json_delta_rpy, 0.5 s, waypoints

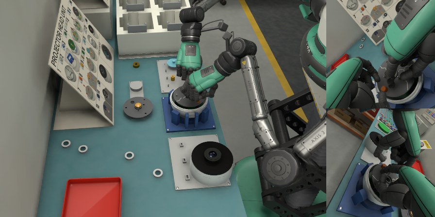R 443 -49 883, 0 10 -99, 3 99 10, 0, tips 33 78 95, 30 113 120, 5 40 63, -10 37 59, -22 38 54. L 428 38 900, 2 1 -100, -99 -13 -2, 10, tips 17 -29 107, 17 -66 107, 6 -43 74, -10 -40 66, -22 -39 59. Base. Camera 502 860 1672, 3 -71 -71, -100 -4 0

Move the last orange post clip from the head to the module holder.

{"right": {"position": {"x": -1.0, "y": -0.1, "z": -11.2}, "rotation": {"roll": -3.1, "pitch": 0.0, "yaw": -0.1}, "thumb": {"thumb_x": 0.6, "thumb_y": -0.8, "thumb_z": 0.1}, "index": {"index_x": -3.2, "index_y": -10.1, "index_z": 4.2}, "middle": {"middle_x": 0.0, "middle_y": 0.0, "middle_z": -0.1}, "ring": {"ring_x": -0.1, "ring_y": 0.0, "ring_z": -0.1}, "little": {"little_x": 0.2, "little_y": 0.1, "little_z": 0.5}}, "left": {"position": {"x": 2.3, "y": 3.1, "z": -18.8}, "rotation": {"roll": -0.1, "pitch": 0.0, "yaw": -0.5}, "grip": 0.12, "thumb": {"thumb_x": 0.0, "thumb_y": -0.1, "thumb_z": 0.0}, "index": {"index_x": -0.3, "index_y": 0.8, "index_z": 0.4}, "middle": {"middle_x": 0.2, "middle_y": 0.0, "middle_z": 0.0}, "ring": {"ring_x": -0.1, "ring_y": 0.0, "ring_z": -0.1}, "little": {"little_x": 0.8, "little_y": -0.1, "little_z": -0.5}}, "base": {"forward": 0.0, "left": 0.1, "turn_left": 0.0}}
